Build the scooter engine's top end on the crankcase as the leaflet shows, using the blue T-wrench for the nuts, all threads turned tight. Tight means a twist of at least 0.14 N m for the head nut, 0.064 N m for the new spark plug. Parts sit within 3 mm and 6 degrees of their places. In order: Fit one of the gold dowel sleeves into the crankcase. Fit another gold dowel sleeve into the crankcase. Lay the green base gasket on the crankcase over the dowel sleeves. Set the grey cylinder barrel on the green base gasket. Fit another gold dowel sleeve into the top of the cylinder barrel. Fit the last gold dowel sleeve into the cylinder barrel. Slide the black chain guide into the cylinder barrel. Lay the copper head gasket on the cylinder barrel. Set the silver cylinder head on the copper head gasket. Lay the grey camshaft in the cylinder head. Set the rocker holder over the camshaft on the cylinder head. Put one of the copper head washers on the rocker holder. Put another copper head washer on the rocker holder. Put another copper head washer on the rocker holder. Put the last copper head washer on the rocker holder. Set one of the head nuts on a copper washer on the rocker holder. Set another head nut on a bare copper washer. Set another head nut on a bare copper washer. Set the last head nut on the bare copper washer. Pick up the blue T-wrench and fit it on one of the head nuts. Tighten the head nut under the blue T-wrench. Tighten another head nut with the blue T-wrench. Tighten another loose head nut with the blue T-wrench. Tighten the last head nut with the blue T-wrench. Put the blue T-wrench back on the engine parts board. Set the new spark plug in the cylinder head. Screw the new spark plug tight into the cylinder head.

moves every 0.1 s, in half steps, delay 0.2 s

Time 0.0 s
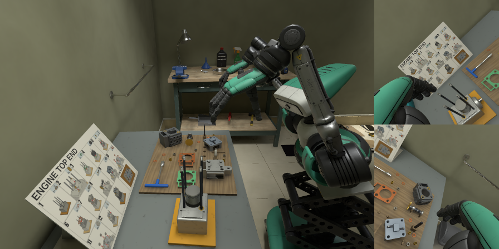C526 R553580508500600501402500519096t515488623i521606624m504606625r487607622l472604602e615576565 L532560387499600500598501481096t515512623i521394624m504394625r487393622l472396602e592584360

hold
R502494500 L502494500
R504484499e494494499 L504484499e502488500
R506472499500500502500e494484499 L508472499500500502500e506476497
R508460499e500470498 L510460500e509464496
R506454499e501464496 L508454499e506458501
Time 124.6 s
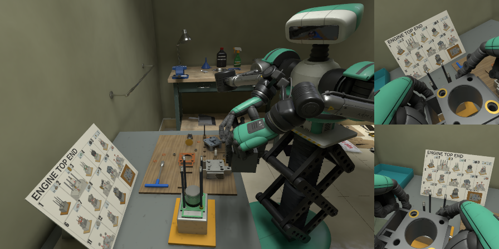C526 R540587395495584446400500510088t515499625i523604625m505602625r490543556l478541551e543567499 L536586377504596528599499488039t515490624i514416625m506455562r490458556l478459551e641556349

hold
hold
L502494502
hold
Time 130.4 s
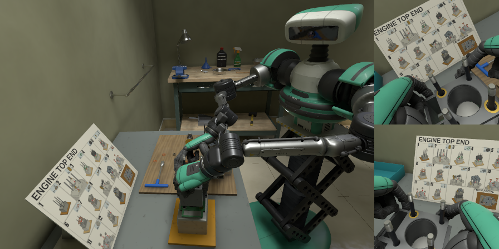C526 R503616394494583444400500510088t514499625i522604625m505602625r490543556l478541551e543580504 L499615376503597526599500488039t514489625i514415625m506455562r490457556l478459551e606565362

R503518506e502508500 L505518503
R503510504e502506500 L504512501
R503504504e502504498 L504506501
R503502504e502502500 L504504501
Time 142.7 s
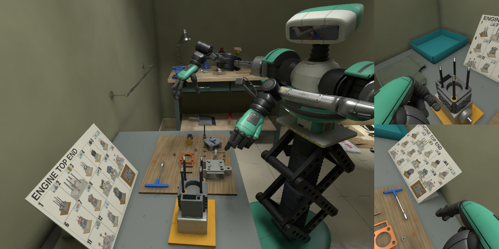C526 R498581494500600500413500451096t515487623i523604625m506606625r490540566l478539559e558561577 L532598409454587518537501593014t515474625i515434626m506457574r490460566l479461559e615553357

L504608501t501494499i501506499m500500499r500500499l500500499e483542507
Re503494504 L504604499t499506502i498492502m500500501r500500501l500500501
L502598500r500500501
L502578500i499494501
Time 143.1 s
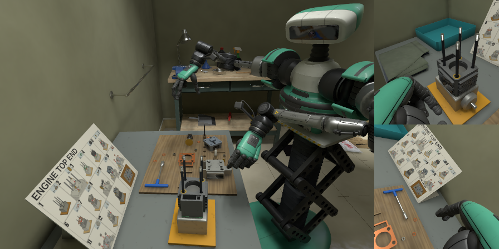C526 R498581493501600500413500451096t515487623i523604625m506606625r490540566l478539559e558560577 L533622410453587517534500594002t516466623i516442624m506457573r490460565l479461559e611562358

L502556500
L502528500
hold
hold
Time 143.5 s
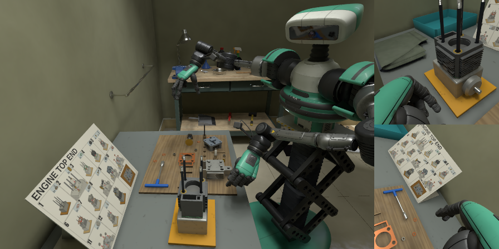C526 R498581494501600500413500451096t515487623i523604625m506606625r490540566l478539559e558560577 L533637410453587517534500594010t515471624i515435625m506457574r490460566l479461559e610568359

hold
L500500500
R500500498
R498502498
hold
R500500500
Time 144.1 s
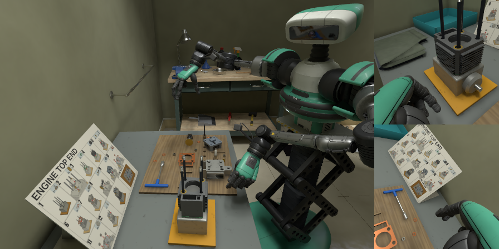C526 R498581493501600500413500451096t515487623i523604625m506606625r490540566l478539559e558560577 L533637410453587517534500594010t515471624i515435625m506457574r490460566l479461559e610568359

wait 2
B498498501
B494492503
B487484506
B481476508
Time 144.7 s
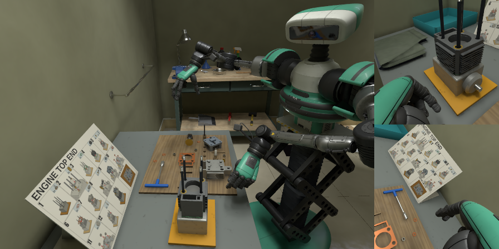C526 R498582493501600500413501451096t515487623i523604625m506606625r490540566l478539559e558560578 L534638410453587517534499594010t515471624i515435625m506457574r490460566l479461559e611568361

B476470510
B474466511
L500498502 B473465512
B473467512
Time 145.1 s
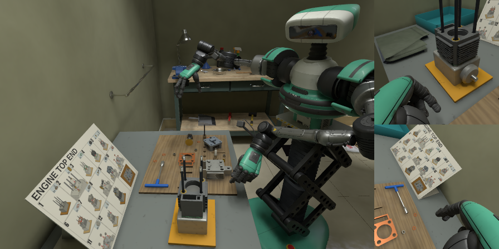C526 R501581501501600500414500449096t515487623i523604625m506606625r490540566l478539559e559560587 L539637419453587516532500595010t515471624i515435625m506457574r490460566l479461559e617568371

B475470511
B480475509
B486482506
B492490503
